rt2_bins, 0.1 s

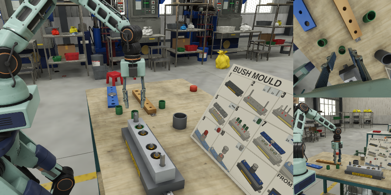R 496 -66 77, 1 0 -100, 97 -26 1, 52. Base. Camera 289 -852 431, 29 88 -38, 95 -32 -1

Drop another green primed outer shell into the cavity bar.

0 128 126 122 128 128 128 159 128 128 128
